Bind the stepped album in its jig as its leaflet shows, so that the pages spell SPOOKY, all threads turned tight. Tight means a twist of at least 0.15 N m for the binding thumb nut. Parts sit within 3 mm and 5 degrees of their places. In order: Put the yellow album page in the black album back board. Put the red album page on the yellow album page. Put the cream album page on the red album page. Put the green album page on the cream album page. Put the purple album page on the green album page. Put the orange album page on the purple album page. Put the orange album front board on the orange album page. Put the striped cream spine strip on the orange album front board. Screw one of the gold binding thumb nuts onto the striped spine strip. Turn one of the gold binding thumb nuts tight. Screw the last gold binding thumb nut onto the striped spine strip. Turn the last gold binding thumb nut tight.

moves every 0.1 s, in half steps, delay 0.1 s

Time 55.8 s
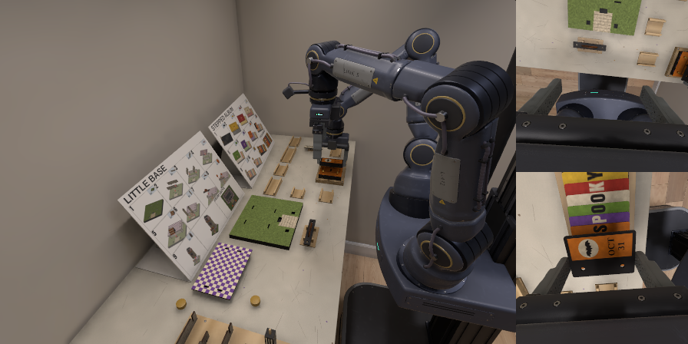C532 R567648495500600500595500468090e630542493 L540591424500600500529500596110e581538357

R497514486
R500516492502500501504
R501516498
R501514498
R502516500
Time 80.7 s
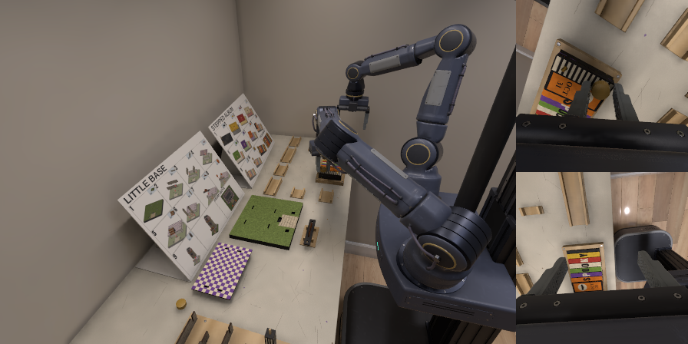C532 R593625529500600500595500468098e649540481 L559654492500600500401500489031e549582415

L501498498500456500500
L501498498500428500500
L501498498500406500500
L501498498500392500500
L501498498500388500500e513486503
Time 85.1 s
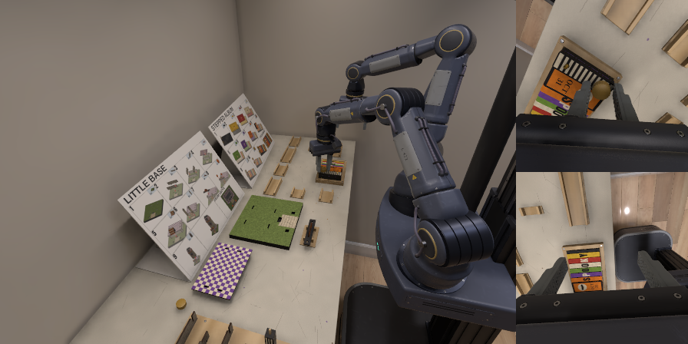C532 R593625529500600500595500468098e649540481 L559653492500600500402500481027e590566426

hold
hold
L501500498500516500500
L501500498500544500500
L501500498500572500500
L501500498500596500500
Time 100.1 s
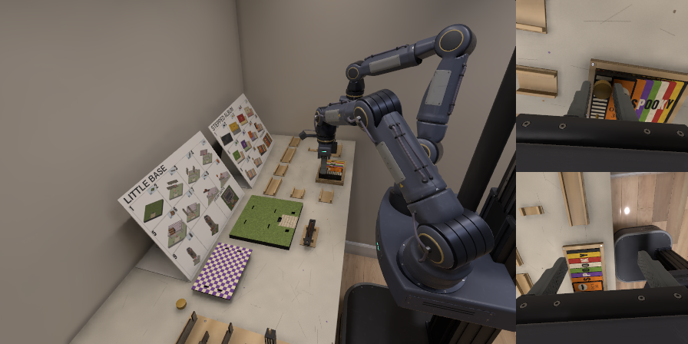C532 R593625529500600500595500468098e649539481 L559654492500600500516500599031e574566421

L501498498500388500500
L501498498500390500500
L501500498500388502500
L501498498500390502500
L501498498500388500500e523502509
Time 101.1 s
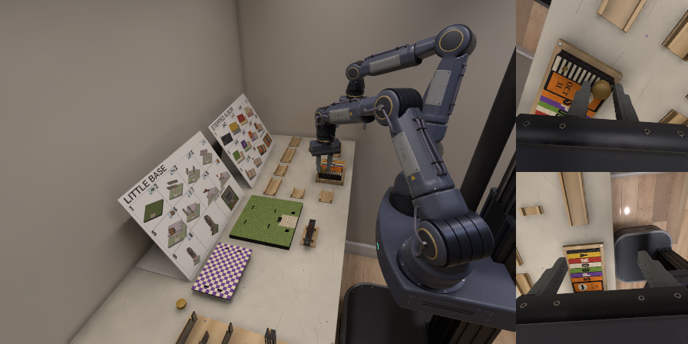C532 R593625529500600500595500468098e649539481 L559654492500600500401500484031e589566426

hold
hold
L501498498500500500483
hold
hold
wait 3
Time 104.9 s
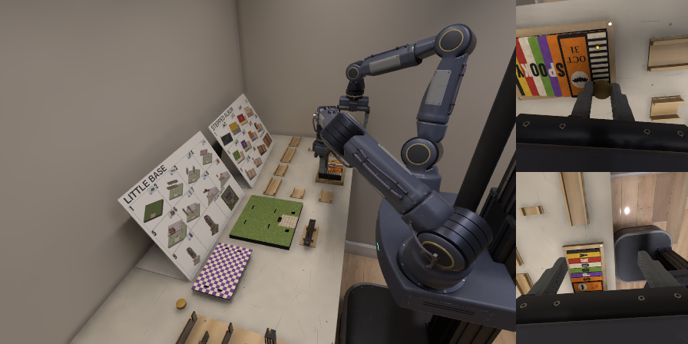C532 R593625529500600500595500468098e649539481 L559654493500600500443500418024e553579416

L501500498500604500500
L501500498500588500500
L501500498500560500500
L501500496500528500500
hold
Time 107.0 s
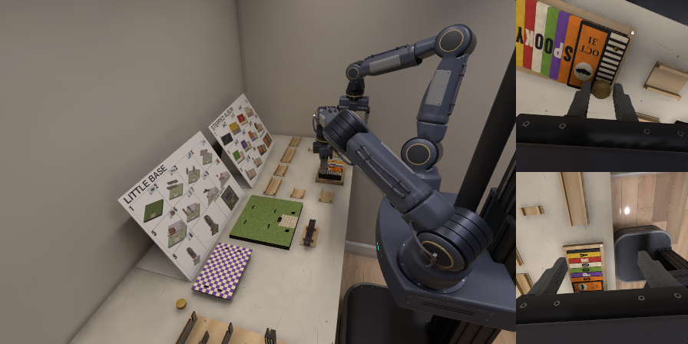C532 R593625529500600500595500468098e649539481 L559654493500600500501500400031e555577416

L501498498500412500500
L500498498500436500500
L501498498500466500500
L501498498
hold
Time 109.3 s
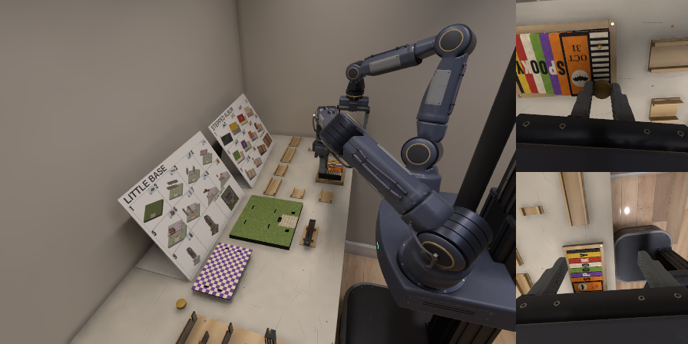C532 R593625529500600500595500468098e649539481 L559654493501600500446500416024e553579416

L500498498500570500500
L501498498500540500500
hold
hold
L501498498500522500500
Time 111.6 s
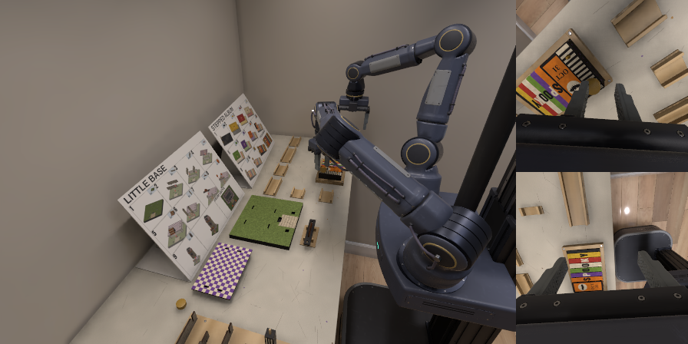C532 R593625529500600500595500468098e649539481 L556647488500600500415500448036e549579412

L448466414500430500500
L445468410500428500500
L446468412500428500500
L446470414498428500500
L446468412498428500500
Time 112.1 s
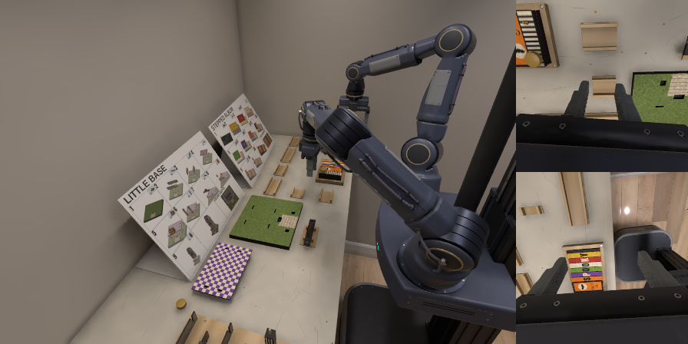C532 R593625529500600500595500468098e649539481 L541639465500600500464500407036e545566390

L446468414500430500500
L446468412500428500500
L448468414500430498500
L446468412498428499500
L446468412498428500500
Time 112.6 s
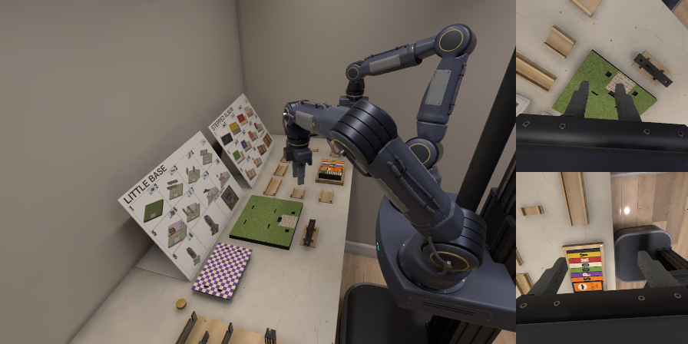C532 R593625529500600500595500468098e649539481 L526630442501600500531500405036e549556370

L446470414500430500500
L446470414500430500500
L446468414498430500500
L446468412498428500500
L446468412500428500500
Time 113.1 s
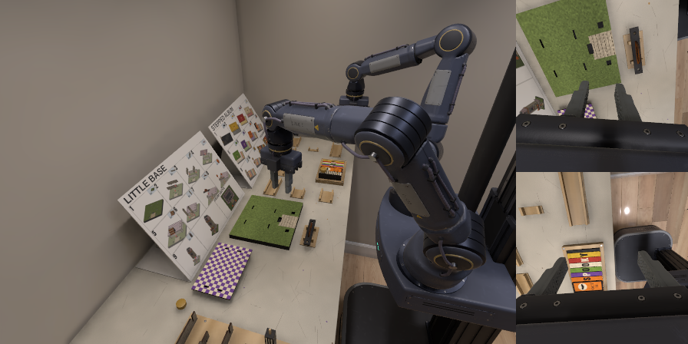C532 R593625529500600500595500468098e649539481 L511622419501600500583500445036e556550357

L446468412500428500500
L449470416498430500500
L446470414498428500500
L446468414498428500500
L446468412500428500500
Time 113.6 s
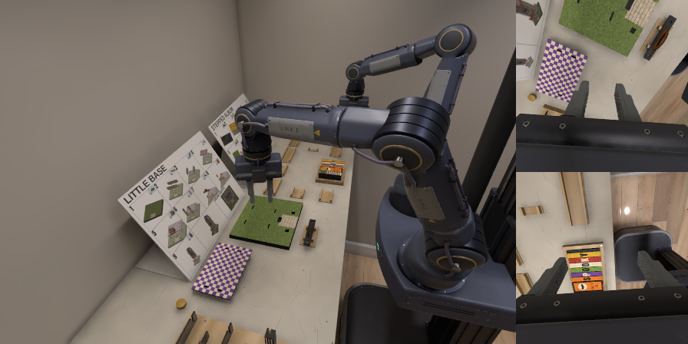C532 R593625529500600500595500468098e649539481 L496614396501600500599499510036e559549350

L449470416500432500500
L453472423498436500500
L460478436498446500500
L473484455500464502500
L485490473500478502500
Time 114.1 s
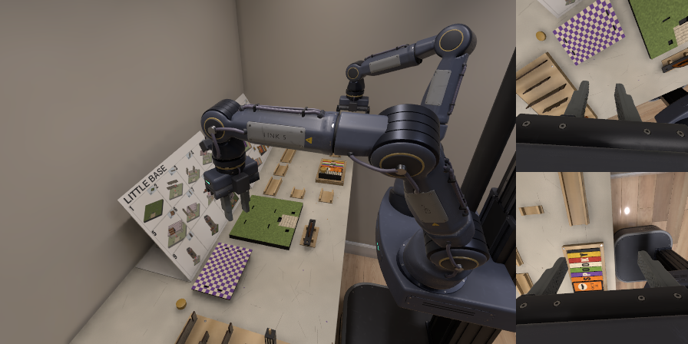C532 R593625529500600500595500468098e649539481 L483607376501600500578499563036e557551349

L495494487
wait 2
L502498500500500500500
hold
B500500499
B500500489
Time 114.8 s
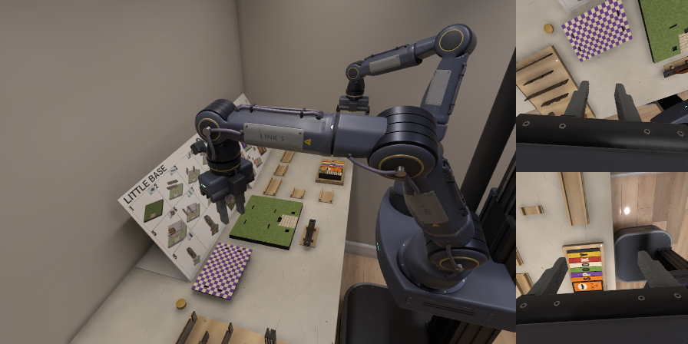C532 R593625529500600500595500468098e649539481 L482606373500600500573500568036e556551348

B500500471
B500500454
B500500447
B500500448
B500500459
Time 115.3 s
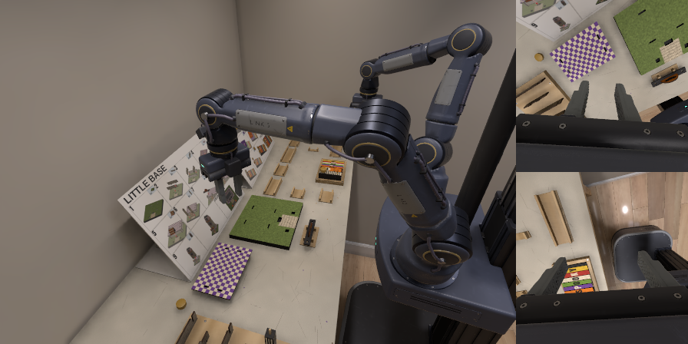C532 R611625533500600500589500455098e658539478 L479606395500600500582500557036e550551358

B500500477
hold
hold
hold
hold
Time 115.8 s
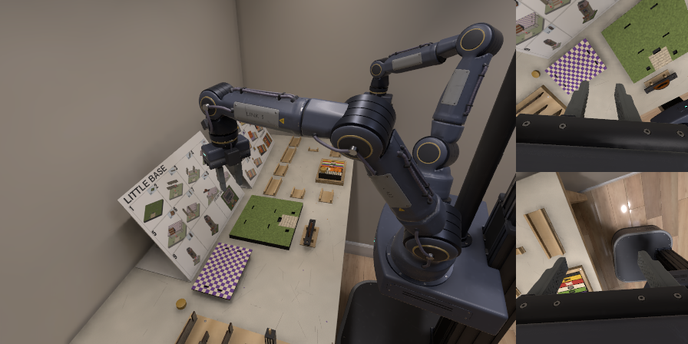C532 R618625534500600500587500450098e663539476 L478606404500600500585500552036e546551365

L501500498
L495508489500502500500
L486518477500504500500
L472534459500508500500
L460548446500510500500
L454554437500512500500
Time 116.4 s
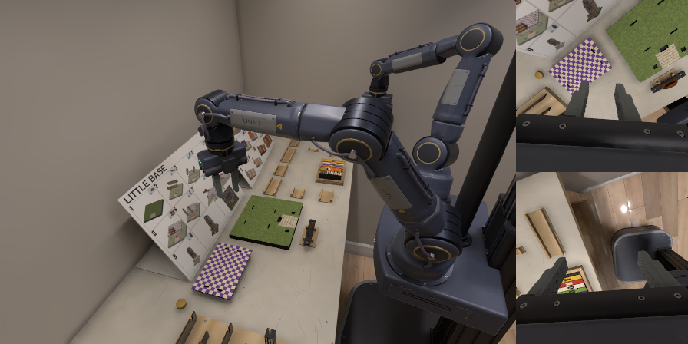C532 R618625534500600500587500450098e663539476 L475610399500600500587500549036e545553363

L453556433500512502500
L451558434500512502500
L451558434500514500500
L451560432500514500500
L451558432500512502500
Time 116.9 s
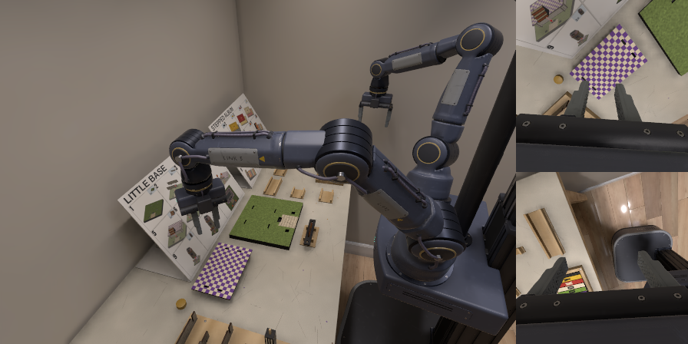C532 R618625534500600500587500450098e663539476 L462626382501600500592499539036e536561359

L453558431499512502500
L453560431498514500500
L454560437500512500500
L457562440500510502500
L469562456500508502500
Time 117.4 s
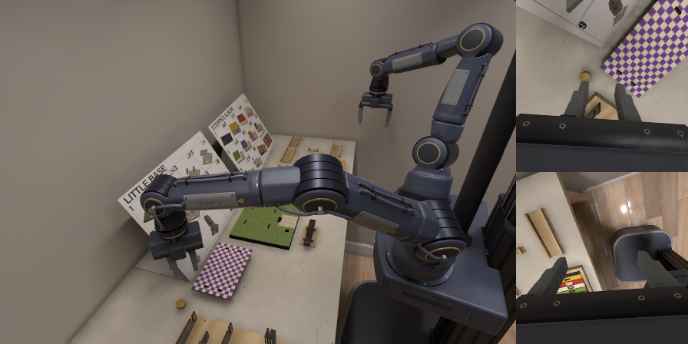C532 R618625534500600500587500450098e663539476 L448643363501600500596499527036e525575355

L481562474499506502500
L494546491
L501526498
L502512500500500500500
hold
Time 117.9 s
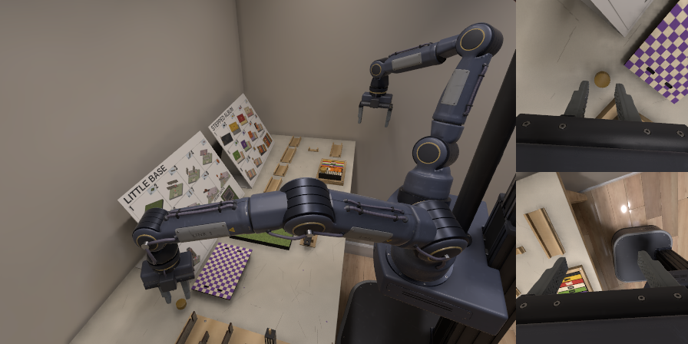C532 R618625534500600500587500450098e663539476 L443657357500600500597500523036e521584353

hold
hold
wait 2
L503496503
hold
hold
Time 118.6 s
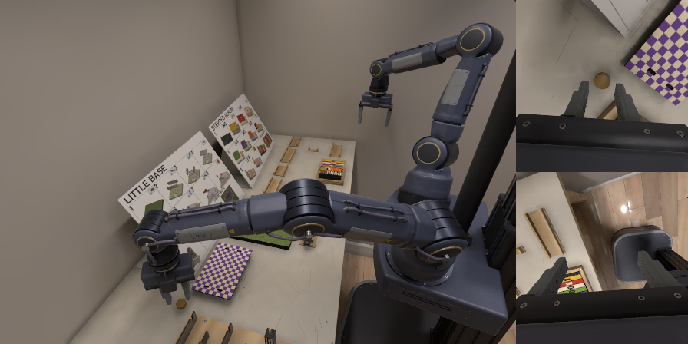C532 R618625534500600500587500450098e663539476 L443657357500600500597500523036e520585353

hold
L502514500
L501526498
L501532498
L502526500
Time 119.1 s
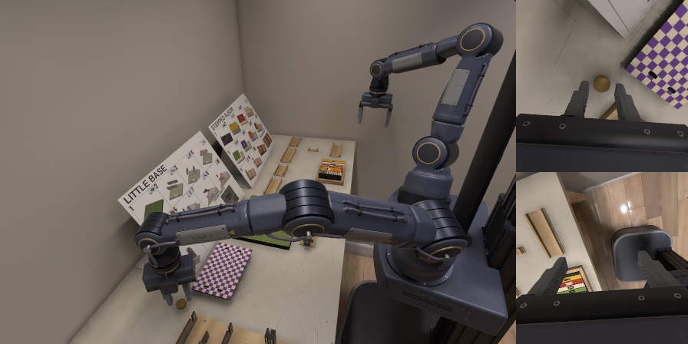C532 R618625534500600500587500450098e663539476 L443660357500600500597500523036e520586353

L502514501
L504504499
hold
hold
L502498500502500501486
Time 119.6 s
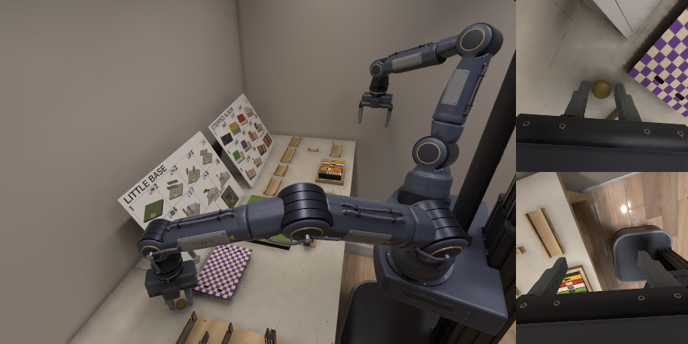C532 R618625534500600500587500450098e663539476 L443664357500600500597500523036e520587353

hold
L502498500500500500500
hold
hold
hold
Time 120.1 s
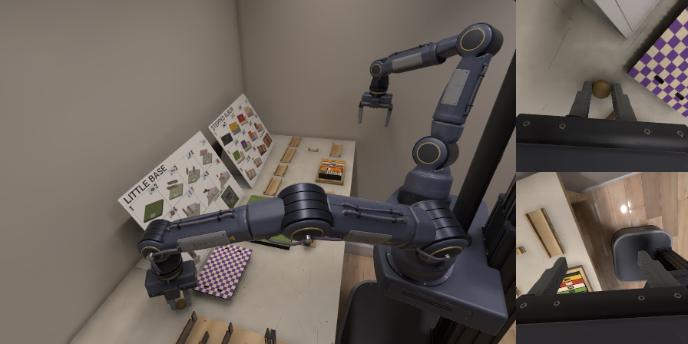C532 R618625534500600500587500450098e663539476 L443664357500600500597500523025e520587353

L502494500
L500480500
L502460501
L507432504500498500500
L513410511500492500500
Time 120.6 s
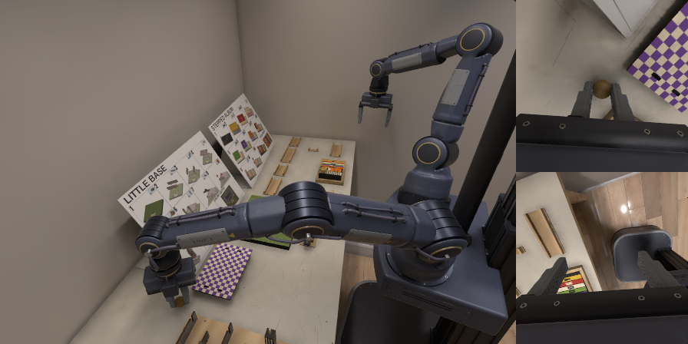C532 R618625534500600500587500450098e663539476 L443660357500600500597500523025e520585353

L538428536500476500500
L564458561500460500500
L577484574500454500500
L580494577500452500500
L580500577500450498500
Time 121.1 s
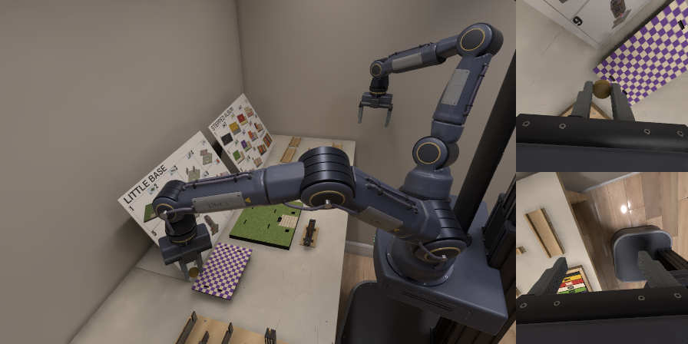C532 R618625534500600500587500450098e663539476 L455646369499600500588501547025e530568355

L581498579501448498500
L581498579502450500500
L580498577500450500500
L581498579500448500500
L578498578502450500500e529474520
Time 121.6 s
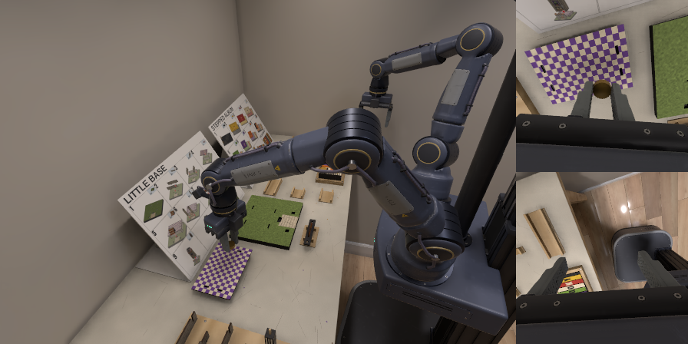C532 R618625534500600500587500450098e663539476 L477646391499600500557500582025e542554361

L580498577501450498500e527478520
L582500577500448498500e527480526
L581500579500448500500
L580498577502450500500
L581498579502448500500
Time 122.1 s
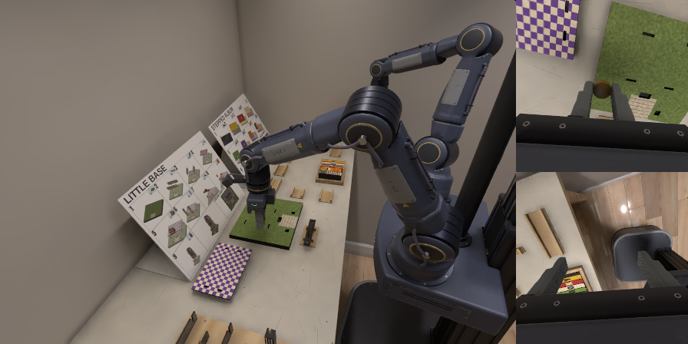C532 R618625534500600500587500450098e663539476 L498646412499600500513500599025e551548368

L581498579500448500500
L578500578500450498500
L580500577501450498500
L580498575502450500500
L582498577500448500500
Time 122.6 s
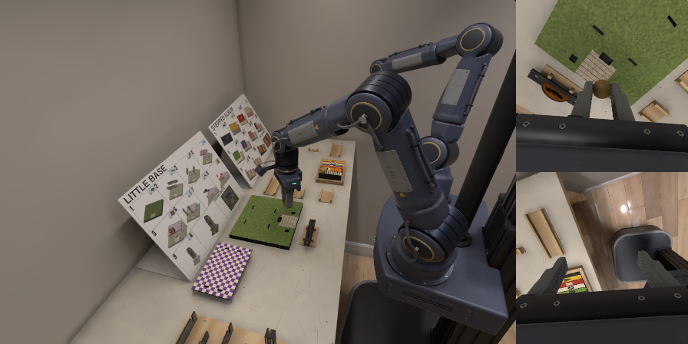C532 R618625534500600500587500450098e663539476 L519646434500600500467500594025e557545379

L580498577500448500500
L581500579502448500500
L581498579502448500500
L578498576502450500500
L580498577502450500500
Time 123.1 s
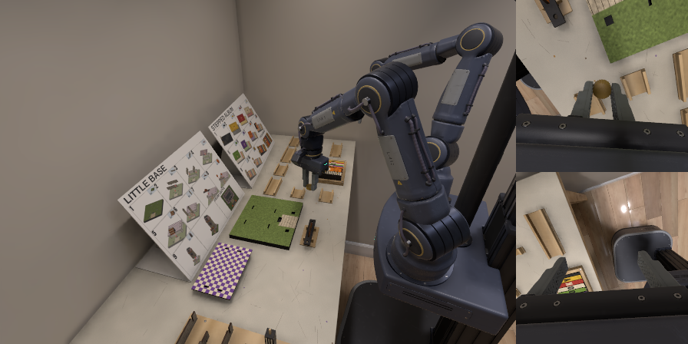C532 R618625534500600500587500450098e663539476 L541646455500600500427500568025e566544394

L580500577500450500500
L578500576500448500500
L578498576502450500500
L572498569502454500500
L564500559500460500500
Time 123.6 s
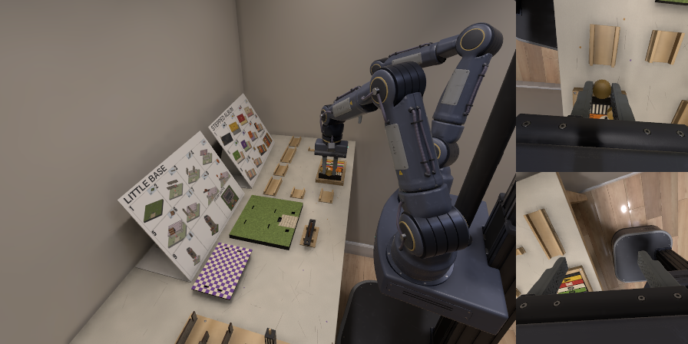C532 R618625535500600500587500450098e663539476 L562646477500600500404500528025e579548411

L542508537500474500500
L521512518502486500500
L505508505
hold
hold
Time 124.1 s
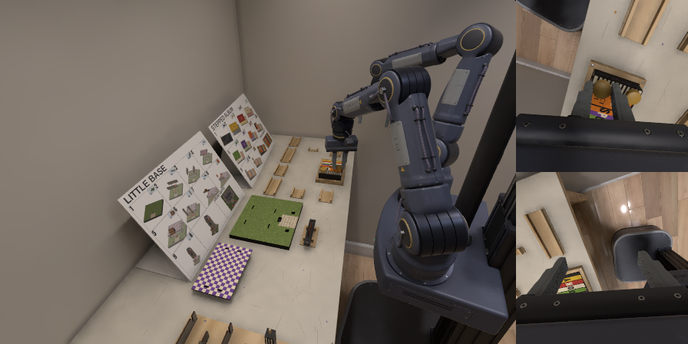C532 R618625534500600500587500450098e663539476 L572648486500600500400500506025e586551419

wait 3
L499500496
hold
L501498496
L501498496
hold
L500500500
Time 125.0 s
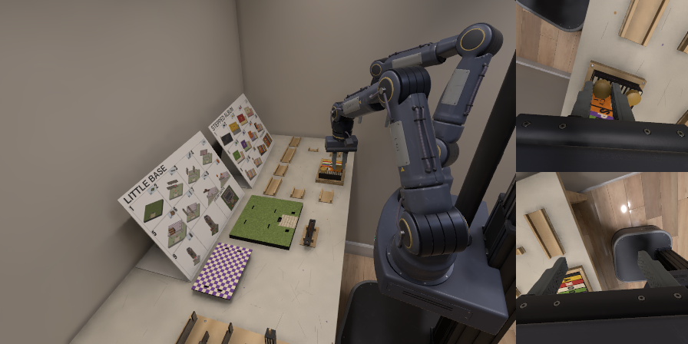C532 R618625534500600500587500450098e663539476 L572648486500600500400500507025e586551418

L501502506
L503506512e514510517
L502508510e519512518
L503510503e515510513
L500510500e506506509
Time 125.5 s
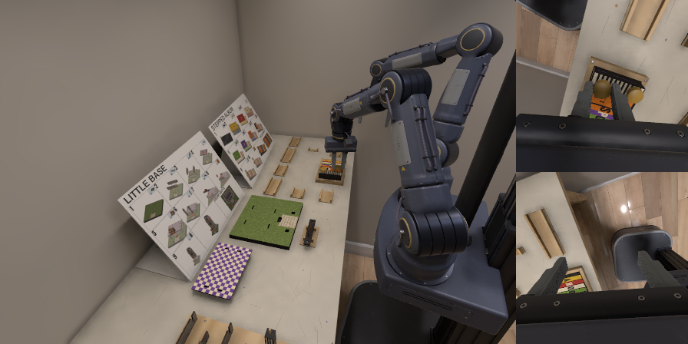C532 R618625534500600500587500450098e663539476 L572650488500600500400500507025e588553421

L500510498e502504508
L500510498e499504506
L501510498e499506504
L501508498e499504504
L501506498
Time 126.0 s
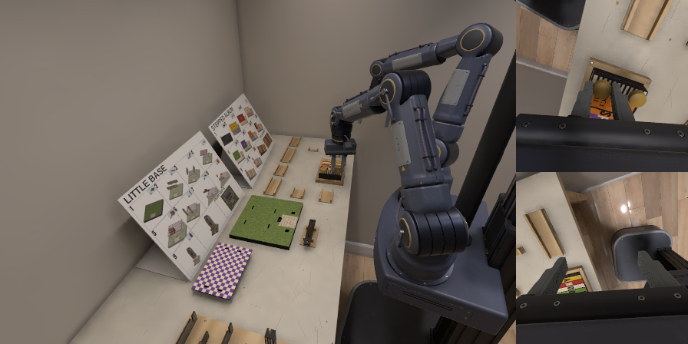C532 R618625534500600500587500450098e663539476 L572653488500600500400500507025e589554422

hold
hold
L501502498500532500492
L501502498500566500500
L501502498500590500500
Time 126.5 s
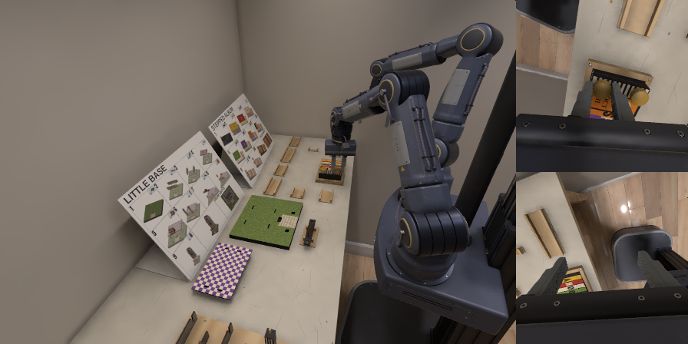C532 R618625534500600500587500450098e663539476 L572653488500600500402500522025e588554423

L501502498500606500500
L501502498500614500500
L501502498500614500500
L500502498500612500500
L500502498500614500500
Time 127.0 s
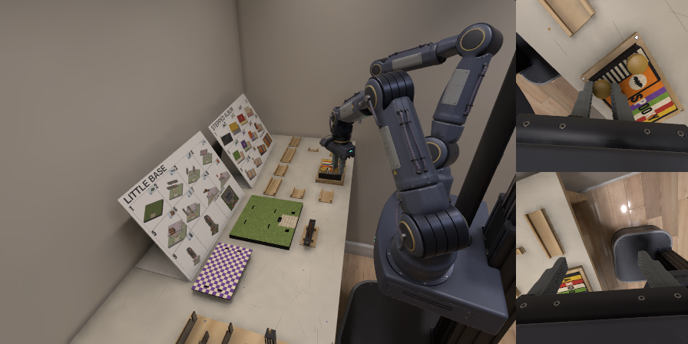C532 R618625534500600500587500450098e663539476 L572653488500600500463500593024e579555421

L500502498500614500500
L500502498500614500500e453514495
L500502498500614500500
L500502498500614500500
L500502498500614500500
